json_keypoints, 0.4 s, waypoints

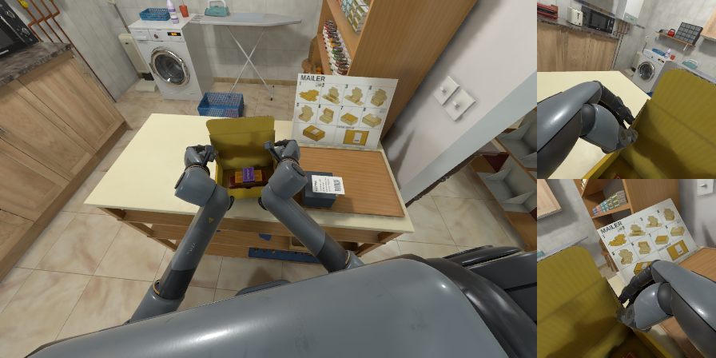R 549 -129 1029, 73 38 -56, 46 -89 1, 5, tips 20 37 124, 25 62 126, 6 55 125, -14 62 120. L 573 85 1031, 65 -51 -57, -63 -78 -2, 5, tips 19 -37 123, 25 -62 126, 6 -55 125, -14 -59 120. Base. Head -12 55. Camera 117 -14 1478, 56 -12 -82, -21 -98 0
{"right": {"points": [461.2, -174.6, 1097.0, 543.4, -118.0, 1029.2, 555.1, -140.3, 1029.4], "thumb": [19.6, 36.7, 123.6], "index": [24.8, 61.9, 126.3], "middle": [5.6, 54.8, 125.2], "ring": [-13.9, 61.7, 120.3]}, "left": {"points": [495.3, 146.6, 1098.7, 565.2, 75.5, 1030.7, 580.9, 94.9, 1031.1], "thumb": [18.9, -36.8, 123.4], "index": [24.8, -61.6, 125.9], "middle": [5.6, -54.9, 124.7], "ring": [-13.7, -59.3, 120.2]}, "base": [0.0, 0.0, 0.000], "head": [-0.209, 0.959]}

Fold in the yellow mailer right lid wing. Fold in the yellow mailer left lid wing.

{"right": {"points": [446.0, -171.1, 1069.9, 529.8, -112.7, 1006.3, 539.7, -130.1, 1006.3], "thumb": [15.5, 46.5, 120.6], "index": [23.6, 48.0, 121.8], "middle": [5.6, 52.7, 124.1], "ring": [-14.0, 62.0, 120.6]}, "left": {"points": [480.1, 144.2, 1072.2, 550.4, 70.5, 1008.0, 563.5, 85.6, 1008.1], "thumb": [15.9, -45.8, 120.4], "index": [24.0, -48.2, 121.7], "middle": [5.6, -53.9, 123.7], "ring": [-13.8, -59.1, 120.2]}, "base": [0.0, 0.0, 0.001], "head": [-0.212, 0.957]}
